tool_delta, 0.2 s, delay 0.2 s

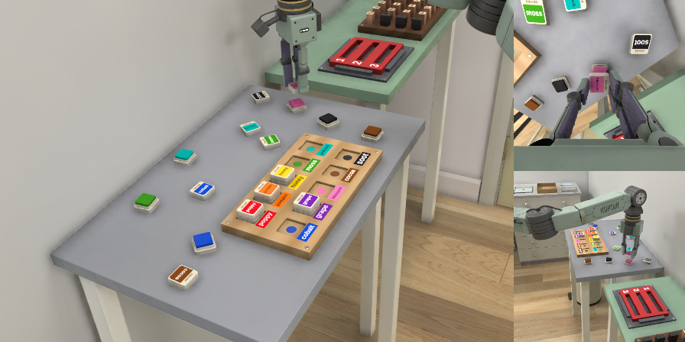R 38 559 1101, 0 100 0, -34 0 94, 32. Camera 624, -5 57 82, 100 8 0

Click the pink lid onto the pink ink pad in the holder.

R505501528500500499491
